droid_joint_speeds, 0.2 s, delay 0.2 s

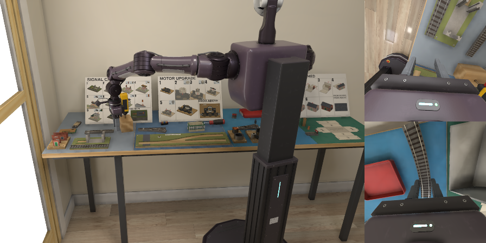R joints 85 47 -122 47 -60 21 -64, 547 -502 62, 0 0 -100, -33 -94 0, 29. L joints 100 72 -126 62 -68 15 -6, 432 609 118, -1 0 -100, 100 3 -1, 49. Torso joints 797. Base. Camera -1073 812 792, 86 -33 -40, -35 -94 1

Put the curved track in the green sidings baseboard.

[0.33, 0.74, 0.16, 1.33, -0.25, -0.57, 0.41, 0.99, 0.00, 0.00, 0.00, 0.00, 0.00, 0.00, 0.00, 0.55, 0.000, 0.000, 0.000, 0.00]
